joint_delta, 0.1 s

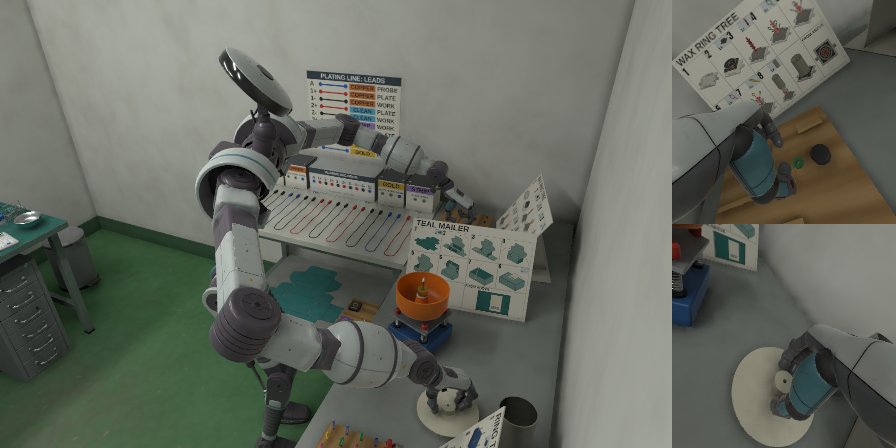R joints 89 76 -105 100 68 -23 17, 635 -462 31, 0 0 -100, 94 34 0, 52, tips 21 22 153, 34 94 154, 9 94 154. L joints 81 64 -86 79 81 -32 2, 773 494 52, 0 0 -100, -97 26 0, 15, tips 24 -33 133, 26 -83 135, 9 -54 93. Torso joints 524. Base. Camera 460 -1360 1127, -11 86 -51, 99 11 -3

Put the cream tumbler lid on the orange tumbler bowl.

R499499500499499501501498t500502500i500498500m500498500 L500500500500500500500501t500500500i500500500m500500500 B500500500
